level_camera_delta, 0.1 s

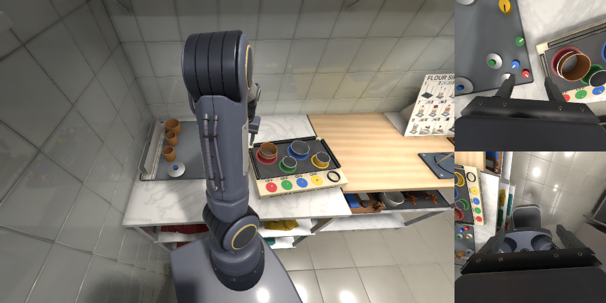R 398 254 -1, 0 100 0, 38 0 -93, 110. L 63 563 495, 0 100 0, 97 -1 -25, 62. Base. Head 68 52. Camera 717, 0 79 61, 100 0 0

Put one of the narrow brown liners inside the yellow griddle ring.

R500500500500500500500 L444500503500498500500 B500500500 E499500
